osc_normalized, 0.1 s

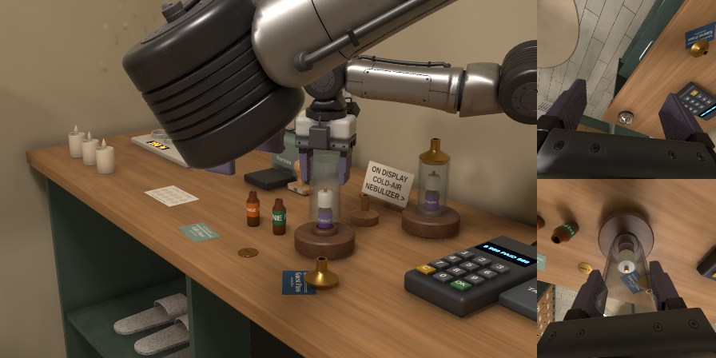R 576 -227 1044, 0 0 -100, -98 -21 0, 56. L 487 138 1186, 0 0 -100, 0 -100 0, 94. Base. Camera 11 806 1420, 52 -79 -31, -84 -55 -1

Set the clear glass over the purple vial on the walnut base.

[-0.005, 0.000, -0.040, 0.000, 0.000, 0.000, -0.08, 0.000, 0.000, 0.000, 0.000, 0.000, 0.000, -1.00, 0.000, 0.000, 0.000]
